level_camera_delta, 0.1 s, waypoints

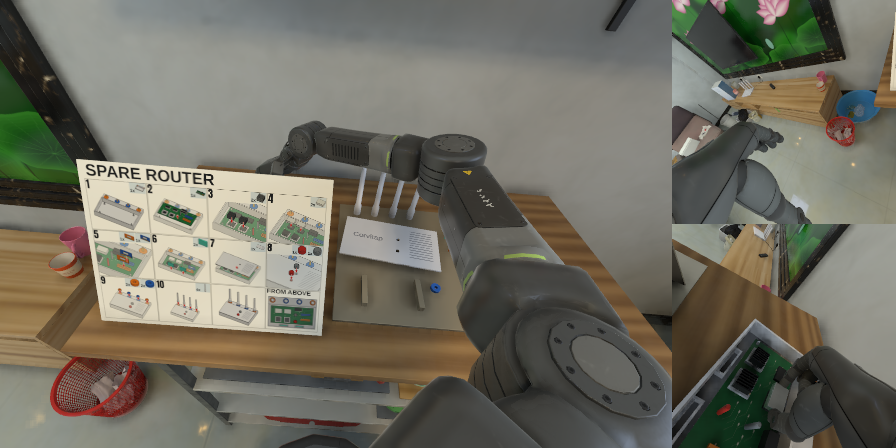R -139 490 585, 0 100 0, -91 0 42, 17, tips 15 24 124, 16 68 125, 6 45 62, -10 42 56, -21 41 51. L -483 206 -153, 0 100 0, 76 0 -65, 96, tips 15 12 123, 21 -106 124, 4 -106 125, -13 -107 122, -28 -104 102. Base. Head -39 40. Camera 533, 5 70 71, 100 -7 0

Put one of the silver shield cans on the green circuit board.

R501500499500500500485t501514497i501487496r500500500l500500500 L501500500500500500500 B500500500 E503499
